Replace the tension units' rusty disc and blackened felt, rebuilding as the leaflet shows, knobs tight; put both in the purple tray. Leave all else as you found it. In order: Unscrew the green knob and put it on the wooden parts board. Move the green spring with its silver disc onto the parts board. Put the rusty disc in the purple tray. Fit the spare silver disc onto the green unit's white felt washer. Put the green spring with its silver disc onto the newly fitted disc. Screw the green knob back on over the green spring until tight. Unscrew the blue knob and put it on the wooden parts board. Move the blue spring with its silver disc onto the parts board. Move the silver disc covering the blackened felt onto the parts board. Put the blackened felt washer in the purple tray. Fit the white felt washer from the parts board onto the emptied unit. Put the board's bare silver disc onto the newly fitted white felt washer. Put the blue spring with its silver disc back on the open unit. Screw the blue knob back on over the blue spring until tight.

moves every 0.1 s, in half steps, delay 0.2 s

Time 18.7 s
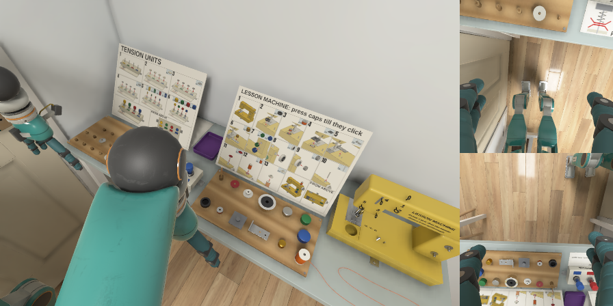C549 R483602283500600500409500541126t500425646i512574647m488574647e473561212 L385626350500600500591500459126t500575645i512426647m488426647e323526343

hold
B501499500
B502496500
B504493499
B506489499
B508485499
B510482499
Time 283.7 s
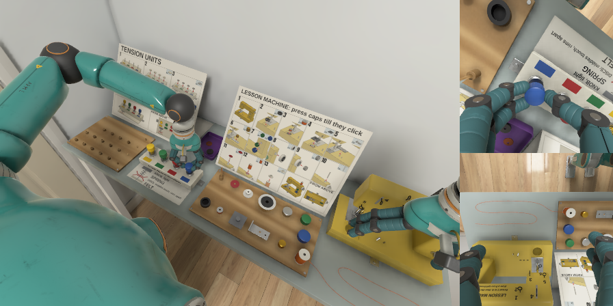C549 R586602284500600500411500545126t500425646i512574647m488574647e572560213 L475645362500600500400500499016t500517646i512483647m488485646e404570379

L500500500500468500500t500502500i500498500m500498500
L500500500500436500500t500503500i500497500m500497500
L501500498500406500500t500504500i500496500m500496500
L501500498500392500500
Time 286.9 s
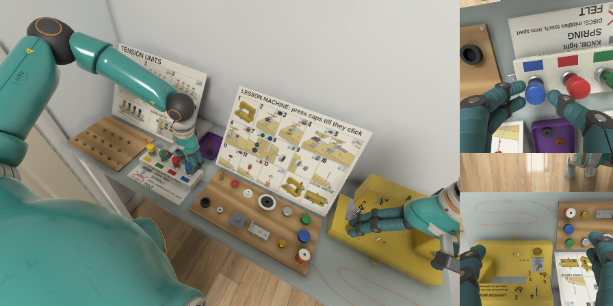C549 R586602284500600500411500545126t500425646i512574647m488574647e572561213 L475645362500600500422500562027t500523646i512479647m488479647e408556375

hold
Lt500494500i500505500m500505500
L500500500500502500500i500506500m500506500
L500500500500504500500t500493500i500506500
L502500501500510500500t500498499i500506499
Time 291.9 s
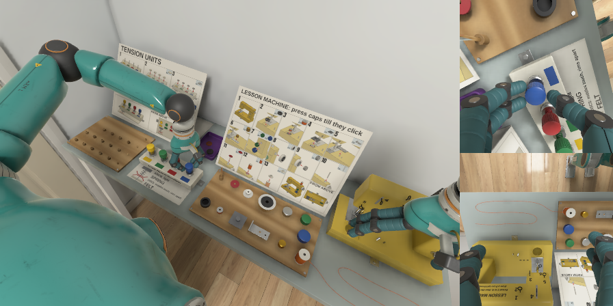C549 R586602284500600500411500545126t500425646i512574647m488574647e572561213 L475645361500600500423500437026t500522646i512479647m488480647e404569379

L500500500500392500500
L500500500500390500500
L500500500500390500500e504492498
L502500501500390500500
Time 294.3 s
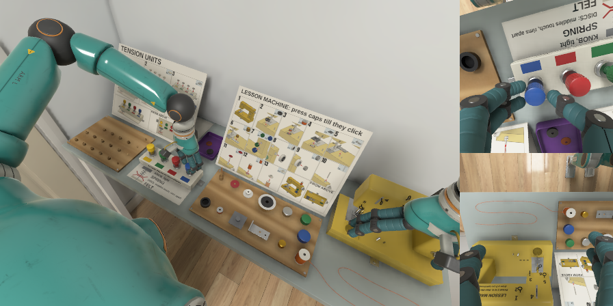C549 R586602284500600500411500545126t500425646i512574647m488574647e572561213 L475646361500600500427500568027t500522646i512479647m488479647e408556375

hold
L500500500500504500500t500495500i500505500m500505500
L500500500500506500500t500494500i500506500m500506500
L500500500500510500500t500494500m500506500
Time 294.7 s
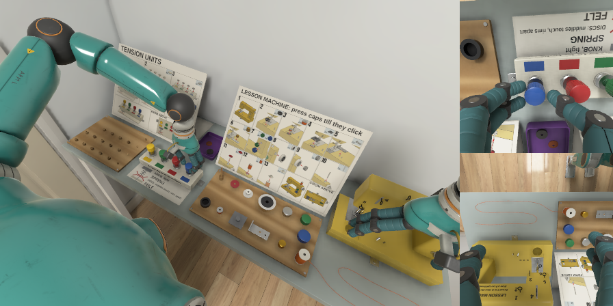C549 R586602284500600500411500545126t500425646i512574647m488574647e572561213 L475645362500600500419500559027t500522646i512479647m488479647e408556375

L500500500500518500500t500499500i500501500m500506500
L500500500500538500500t500490496i500508497m500507497
L500500500500558500500t500480491i500515494m500514494
L500500500500580500500t500479490i500516493m500514493e502506501
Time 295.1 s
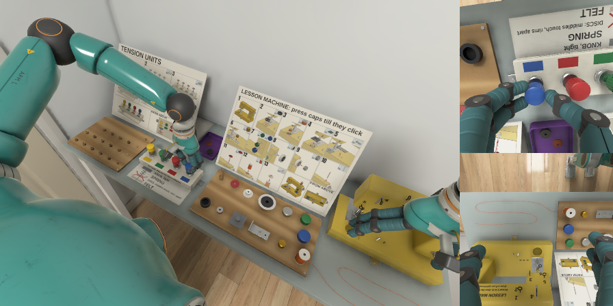C549 R586602284500600500411500545126t500425646i512574647m488574647e572561213 L475645362500600500424500565019t500519647i512482647m488483648e408556376

L500500500500598500500t500482492m500513495
L500498500500606500500i500515494
L500498500500606500500i500514495
L498498499500604500500t500480491i500516494m500514494e495510504
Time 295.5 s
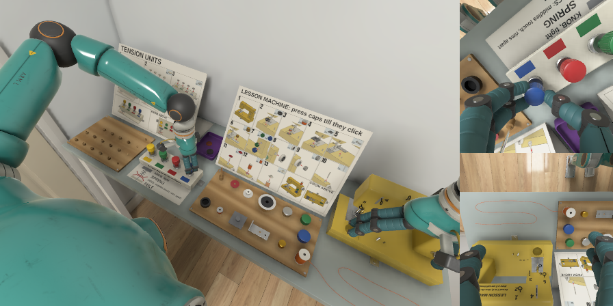C549 R586602284500600500411500545126t500425646i512574647m488574647e572561213 L475646362500600500471500596016t500517645i512484646m488485646e407558376

L498498499500606500500t500477489i500518493m500516493
L498498499500606500500t500475487i500520492m500518492e496506502
L497498500500608500500
L497498500500606500500
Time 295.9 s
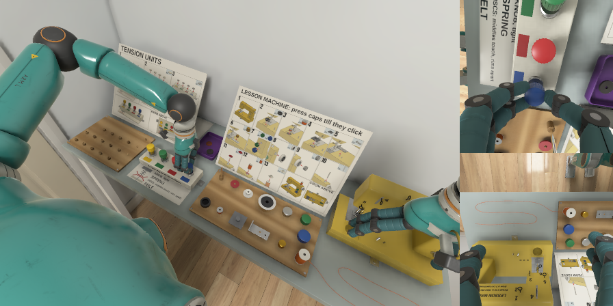C549 R586602284500600500411500545126t500425646i512574647m488574647e572561213 L476646362500600500548500588016t500517645i512484646m488485646e407561377

L497498500500606500500e496506502
L497498500500606500500
L497498500500608500500
L497498500500606500500
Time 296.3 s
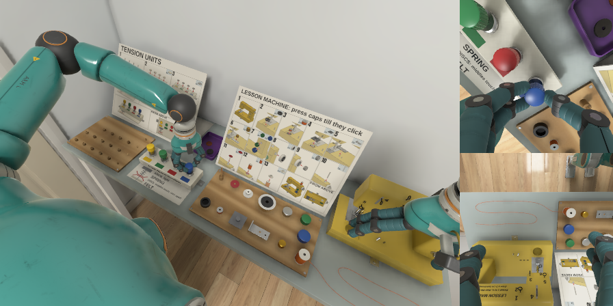C549 R586602284500600500411500545126t500425646i512574647m488574647e572561213 L476646361500600500596500528015t500517645i512484646m488485646e406563378

L496498502500606500500e496506502
L496498502500606500500
L498498503500606500500
L498498503498606499500e494502501
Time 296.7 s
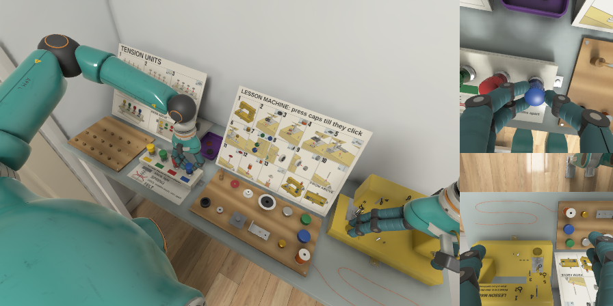C549 R586602284500600500411500545126t500425646i512574647m488574647e572561213 L476646361500600500587500451015t500517645i512484646m488485646e406565378

L498498503498606499500
L498498503500606500500
L498498503500606500500
L499498502500606500500e497502500
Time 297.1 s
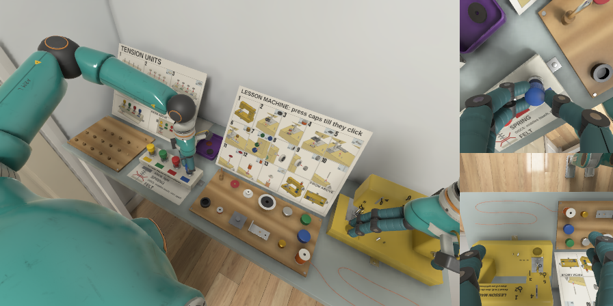C549 R586602284500600500411500545126t500425646i512574647m488574647e572561213 L475646361500600500526500403015t500517645i512484646m488486646e405567379

L499498502498606499500
L500498503498606499500
L500498503500606500500
L500498503500608500500e500498500
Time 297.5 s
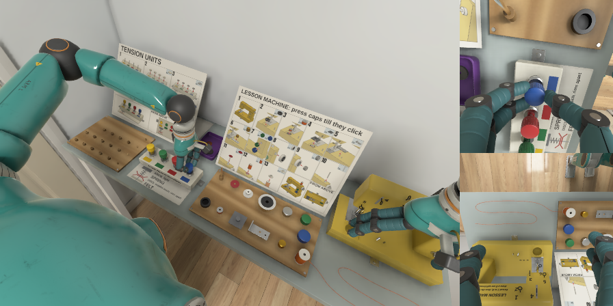C549 R586602284500600500411500545126t500425646i512574647m488574647e572560213 L475646361500600500449500414015t500517645i512484646m488486646e405568379

L499498502500602500500
L499496502500580500500
L500496500500554500500
L500496500500528500500
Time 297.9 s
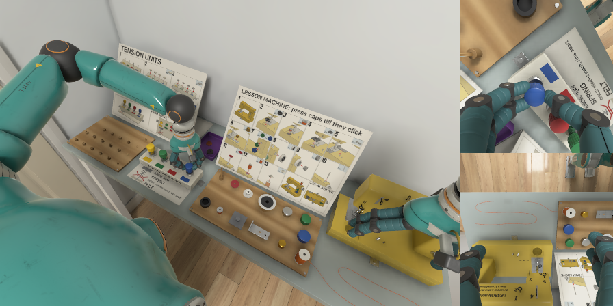C549 R586602284500600500411500545126t500425646i512574647m488574647e572561213 L475646361500600500404500474014t500516645i512484646m488486646e404569379

L501496498m500515494
hold
L500496497500502500500
hold
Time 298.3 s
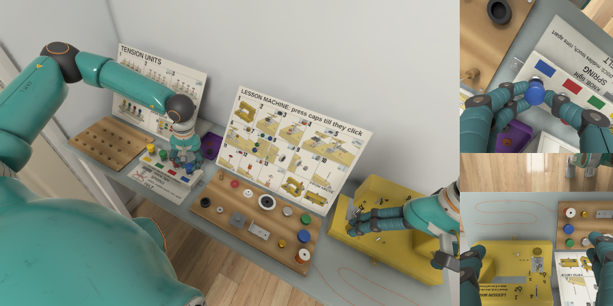C549 R586602284500600500411500545126t500425646i512574647m488574647e572561213 L475646362500600500400500498014t500516645i512484646m488487646e404570379

Lt500481492i500516494m500511496
Lt500493498i500506499m500504499
L501494498t500501500i500499500m500499500
Lt500502500i500498500m500498500
L501494496t500503499i500498499m500497499
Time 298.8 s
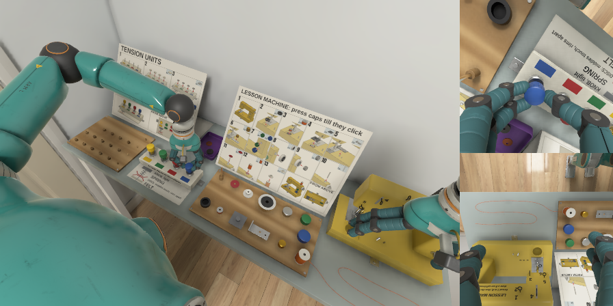C549 R586602284500600500411500545126t500425646i512574647m488574647e572561213 L475646362501600500400501498015t500517645i512483647m488487646e403570379

L500486497t500503499i500497499m500496499
L500478497t500505500i500496500m500493500
L500464500t500504500m500493500
L500452500t500502500m500496500
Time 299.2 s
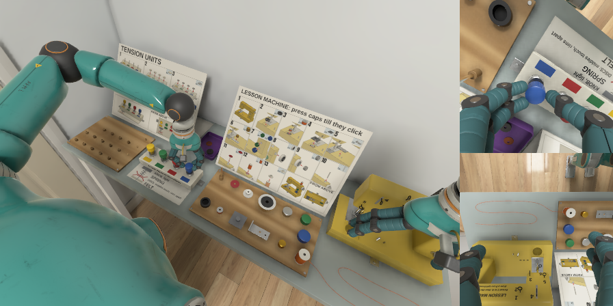C549 R586602284500600500411500545126t500425646i512574647m488574647e572561213 L475644361501600500400501499022t500521645i512480646m488483646e403569379

L500442500
L500440500
L500440500e496466492
L500446500m500500501e496468492
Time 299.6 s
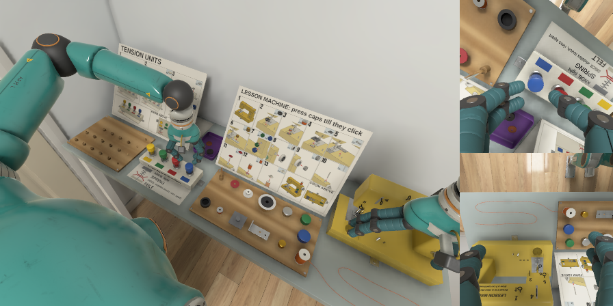C549 R586602284500600500411500545126t500425646i512574647m488574647e572561213 L475634361500600500400500499030t500524645i512477647m488477646e402565378

L500460500e497476493
L500472500e498486496
L500488500
L500496500
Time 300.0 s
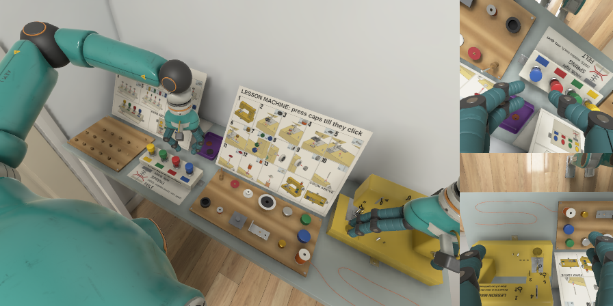C549 R586602284500600500411500545126t500425646i512574647m488574647e572561213 L475623361500600500400500499030t500524645i512477647m488477647e401558377

hold
hold
hold
hold
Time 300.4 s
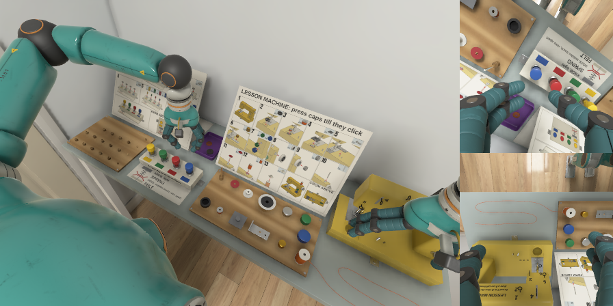C549 R586602284500600500411500545126t500425646i512574647m488574647e572561213 L475621361500600500400500499030t500524645i512477647m488477647e401557377

hold
hold
hold
hold
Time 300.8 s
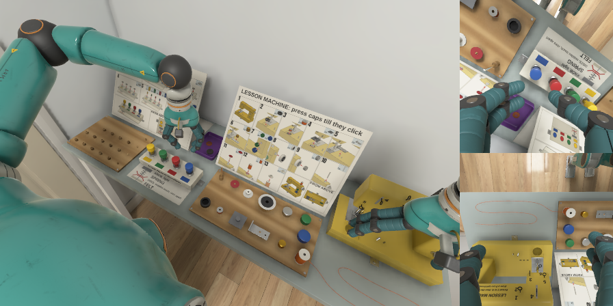C549 R586602284500600500411500545126t500425646i512574647m488574647e572561213 L475621361500600500400500499030t500524645i512477647m488477647e401558377

hold
hold
hold
hold
